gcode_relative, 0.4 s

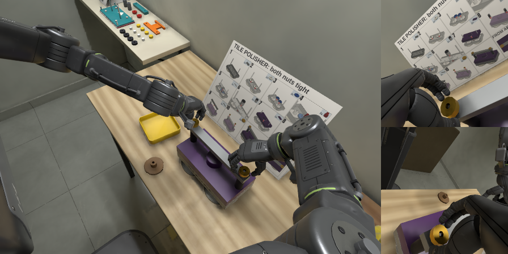R 502 -98 175, -4 0 -100, -56 83 2, 36, tips 12 15 104, 20 63 105, 5 64 105, -8 34 55, -18 33 50. L 498 114 175, 5 0 -100, -97 -23 -5, 36, tips 12 -15 105, 20 -64 105, 5 -64 105, -8 -34 55, -18 -33 50. Base. Camera 213 -239 724, 38 49 -79, 80 -60 0

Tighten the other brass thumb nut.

T1 G91 G1 X0.4 Y-0.2 Z-1.7 A0.0 B-2.7 C-1.0 S25.0
T1 M100 (thumb) -0.1 6.2 0.0
T1 M100 (index) 0.0 -5.8 0.0
T1 M100 (middle) 0.0 -6.3 0.0
T2 G91 G1 X1.1 Y-1.1 Z-1.3 A0.0 B2.7 C-0.9 S25.7
T2 M100 (thumb) 0.1 -4.9 0.0
T2 M100 (index) 0.4 5.6 0.0
T2 M100 (middle) 0.5 5.8 0.0
